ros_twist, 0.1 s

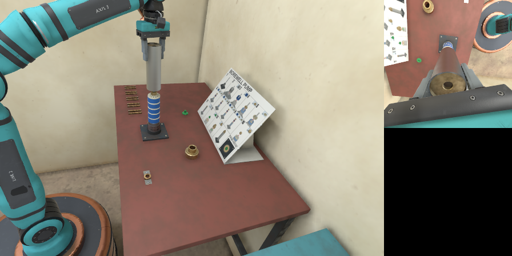R 470 333 365, 0 0 -100, -81 -59 0, 58. Camera 559 -475 624, 9 81 -58, 99 -4 11

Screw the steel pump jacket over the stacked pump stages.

twist: {linear: {x: 0.000, y: 0.001, z: -0.064}, angular: {x: 0.00, y: 0.00, z: 0.00}}
gripper: {position: 0.046}
